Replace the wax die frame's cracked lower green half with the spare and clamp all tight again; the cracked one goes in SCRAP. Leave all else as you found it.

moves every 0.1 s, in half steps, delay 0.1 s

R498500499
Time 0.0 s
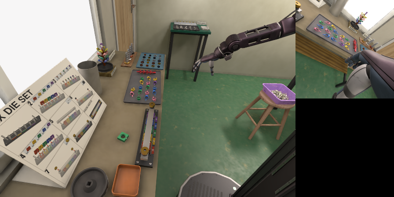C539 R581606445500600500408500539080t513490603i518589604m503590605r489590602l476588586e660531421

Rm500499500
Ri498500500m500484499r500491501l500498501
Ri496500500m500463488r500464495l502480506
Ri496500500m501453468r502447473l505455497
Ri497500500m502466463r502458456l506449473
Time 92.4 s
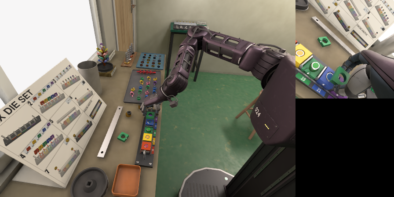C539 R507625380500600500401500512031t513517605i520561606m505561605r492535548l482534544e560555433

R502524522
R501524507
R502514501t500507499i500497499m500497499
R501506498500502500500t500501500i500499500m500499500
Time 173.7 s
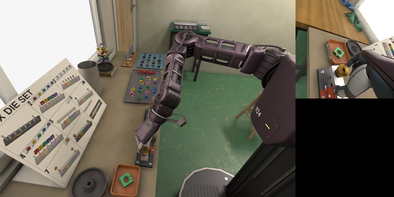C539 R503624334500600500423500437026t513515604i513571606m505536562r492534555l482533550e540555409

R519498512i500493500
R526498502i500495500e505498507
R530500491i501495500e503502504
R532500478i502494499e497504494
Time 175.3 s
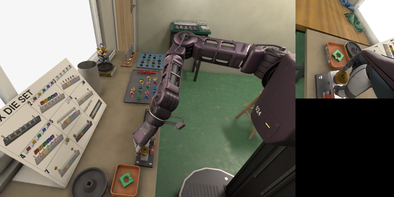C539 R501624330500600500423500437024t513515604i512567605m505536562r492534555l482533550e538555405

hold
R501500498i500499500
R507502508
R512504520
R514504530
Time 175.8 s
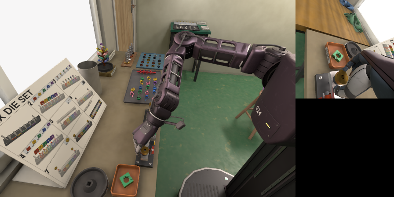C539 R502624331500600501423500437023t513515604i513564605m505536562r492534555l482533550e539555406

R513502536
R518500534i500496500
R527500530i501493500
R543500513i501492500
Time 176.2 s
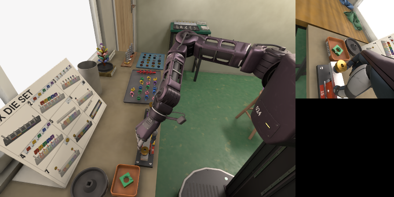C539 R504624337500600500422500437025t513515604i512569605m505536562r492534555l482533550e541555411

R548500494i501494500
R540500462
R520500445i501500500
R496500448i500502500
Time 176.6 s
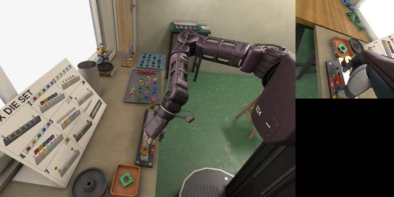C539 R511624337500600500422500437021t513515604i513561605m505536562r492534555l482533550e543557413

R476500469i500503500
R466498491
R467498503
R470498514
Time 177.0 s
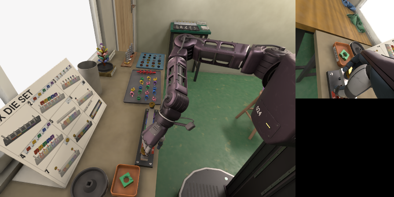C539 R508624330500600500423500436022t513515604i514563605m505536562r492534555l482533550e539558407

R472500524i498502500
R481500535
R495500540i498495499
R512500538i498492499e518490530
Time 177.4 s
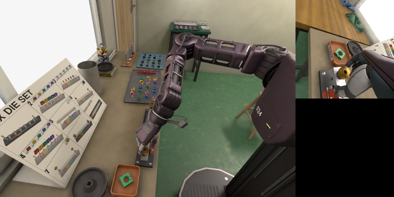C539 R503624334500600500423500436026t513515604i513571606m505536562r492534555l482533550e541557410

R524500531500500500500i500491499e517492527
R541500513i501493500e515496524
R548498494i501495500
R541502465i501498500
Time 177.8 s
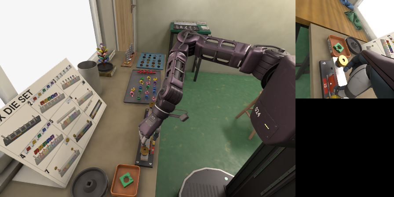C539 R508624339500600500423500437022t513515604i512562605m505536562r492534555l482533550e544556414

R523500444i500501500
R496502448i500503500
R474500468
R464500490
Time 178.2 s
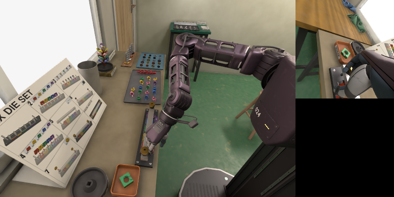C539 R511625330500600500423500436022t513515604i512563605m505536562r492534555l482533550e540558408

R464498499
R461496502
R456496502i499503501
R470496502i498501500
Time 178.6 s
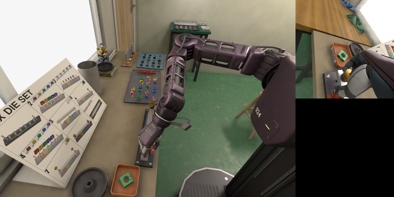C539 R504624329500600500423500436023t513515604i513564605m505536562r492534555l482533550e539557406

Rt499505500i499496500
R501498498i500495500
Rt500504500i501495500
Rt500504500i500495500
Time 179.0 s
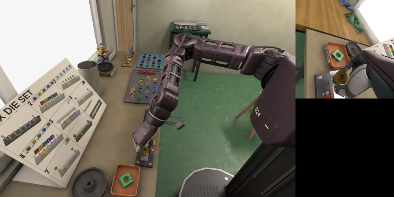C539 R501624330500600500423500436017t512519604i512561605m505536562r492534555l482533550e538557405

R501500498500502500500i500495500
Rt500499500i500495500
Rt500498500i500495500
Rt501511498i501489497m500500499l500500499
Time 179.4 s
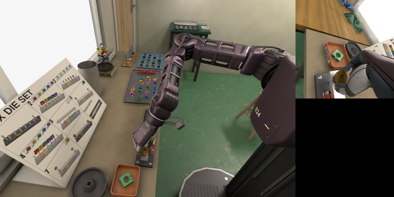C539 R501624330500600500422500437013t512520604i512556606m505536562r492534555l482533550e538557405

Rt502524493i503478491m500500498r500500498l501500498
Rt504532487i506470485m500500497
R503500499500520500500m500500497r500500497l501500498e497504494
R503500499500560500500t504531487i506470486m500500497l501500498
R502498496500592500500m500500497r500500498e481522458
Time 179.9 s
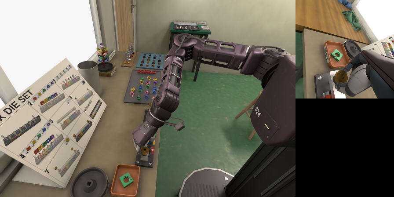C539 R501624330500600500417500444011t513522604i513555605m505536559r492534553l483533548e538557405

R502498496500606500500r500500498l500500498e474504434
R502498496502608501500i506470485m500500497r500500498l500500498
R502500496502608501500
R502500496502608501500m500500498r500500498l500501498e481404365
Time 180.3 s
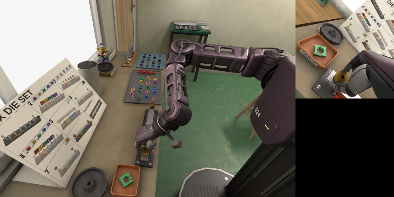C539 R501624330501600499402501519011t511522604i513555605m505536555r492533550l482533545e533558390

R502498496502608501500e493392351
R502498496502610501500e507422363
R502498496503608499500m500501499r500501499l500501499e514456379
R501498498503608499500e520474386
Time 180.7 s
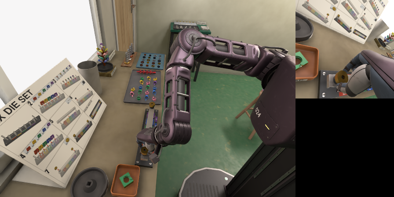C539 R501624330500600500432500573011t510522604i513555605m505537554r492533549l482534544e532544370

R501498498503608499500e523488397
R500498496500588500500e521496418
R500498496499548502500t507532487i506471486r500501499
hold
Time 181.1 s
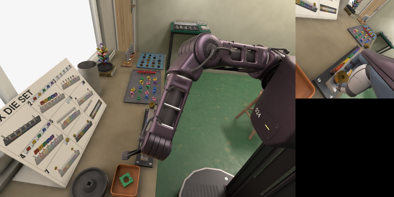C539 R502624330500600501491500600011t510522604i513555605m505537553r492534548l482535543e536540349

hold
hold
Rt503517495i503484495
Rt500499500i500499500
Rt500498500i500502500
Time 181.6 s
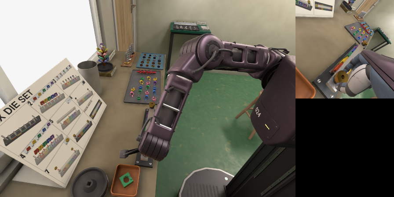C539 R502624330500600500491500600012t511522604i513556606m505537553r492535547l482535543e537540348

R498500499500494500500t500496500i500503500
R499502502500464500500t501492500i500507500m500499502r500500501l500500501e493496526
R499500502500430500500t501493500i500508499m500500505r500499505l501498502e487494554
R502500501498410499500t501496500i500504500m500499506l500499504e483498579
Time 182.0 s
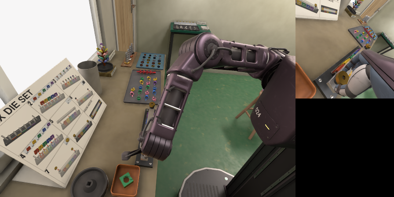C539 R501624330500600501470499595023t512515604i512563605m505537555r492535549l482534544e535540353

R503498499498404499500t501500500m500500505l500499503e481512592
R503500499500404500500m500500504e483524600
R501498498499412502500t500506500i500495500m500500503r500500504l500500504
R501500498499442502500t500505500i500494500
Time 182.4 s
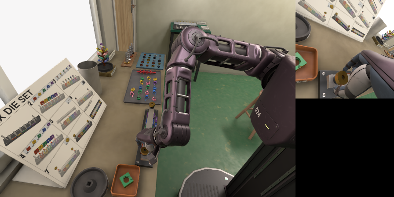C539 R501624330500600500419500559021t512515604i512563606m505536561r492534553l482533548e532542370

Rt500505500i500494500
Rt500504500i500494500
R499498497500500500500i500494500
Rt500499500i500497500
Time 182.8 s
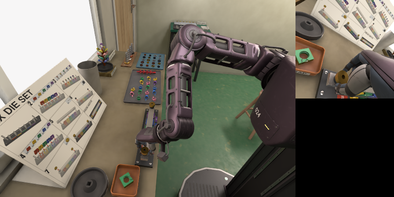C539 R501624330500600500413500550014t512520604i512557606m506536562r492534556l482533550e533541372

Rt501511497i502487496m500500499r500500499l500500499
Rt503524492i504477490m500500498r500500497l500500498
Rt504532487i506470485m500500497l501500498
Rm500500497l501500498
R501498498500518500500t504532487i506471486m500500497r499500498l501500498e496516498
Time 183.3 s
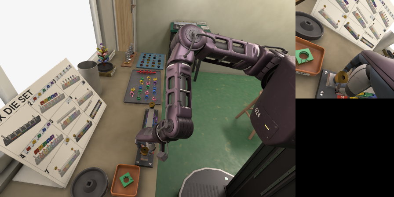C539 R501624330500600500413500550011t513521604i513554605m506536559r492534553l482533548e533541372

R501498498500552500500m500500497r499500498e497514467
R503500499500580500500r500500498l500500498e504494432
R504498497502592501500m500500497r500500498l500500498e512480409
R504498497502594501500e516484409
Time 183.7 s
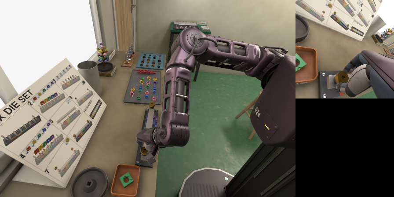C539 R501624330500600500437500578011t511521604i513554605m506536556r492534551l482533546e533542367

R504500497500594500500m500500498r500500498l500500498e519492413
R502498496500574500500e519496431
R502498496500540500500
R502498496500512500500m500501499r500501499l500501499
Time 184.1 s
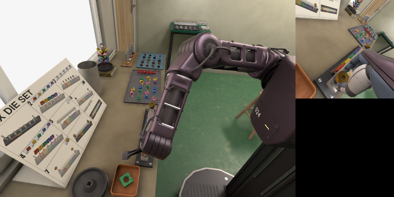C539 R501624330500600500489500599011t511522604i512555605m506536554r492534549l482533544e536540349

hold
hold
Rt503516496i503484495
Rt501500500i500499500m500499500r500499500l500499500
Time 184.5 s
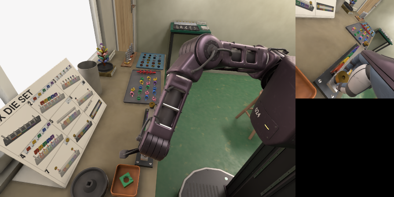C539 R501624330500600500490500599011t511522604i513555605m506537553r492535548l482534543e536540349

R501500498t500498500i500502500
R502500501501492498500t500496500i500503500
R502500501501456498500t501492500i500507500m500500503r500500502l500500501e495490531
R502500501500414500500i500507499m500500505r500500503l501500503e485492567
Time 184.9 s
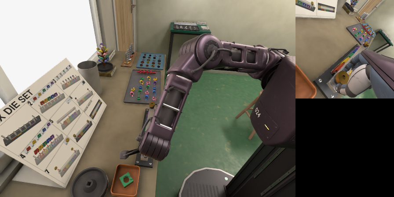C539 R501624330501600501480500598018t511518604i513560606m506536554r492534548l481533544e536540350

R502500501498386499500t502496500i500504499m500500505r500499503e478506602
R503500499498388499500t501506500i500495500m499500507r500500506l501499505e480522611
R501498498499426502500t501506500i500496500e487526584
R501498498499468502500t501505500i500496500l500500503
